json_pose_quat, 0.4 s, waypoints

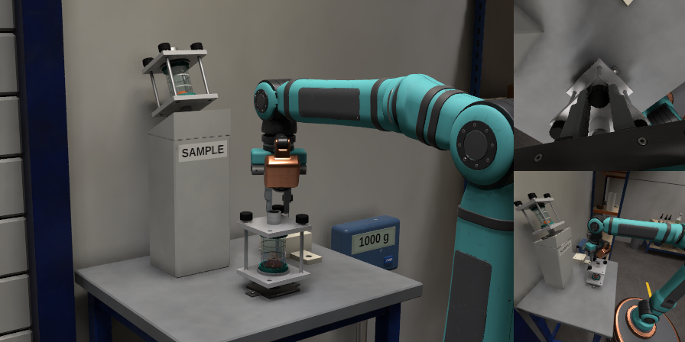R 531 158 161, 0 0 -100, -20 -98 0, 24. Camera -888 584 529, 95 -25 -19, -26 -97 1
{"arm": {"position": [0.531, 0.158, 0.161], "rotation": [0.000, 0.995, -0.101, 0.002], "gripper": 0.024}}

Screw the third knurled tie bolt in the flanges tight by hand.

{"arm": {"position": [0.532, 0.158, 0.161], "rotation": [-0.003, 0.829, -0.559, 0.002], "gripper": 0.000}}
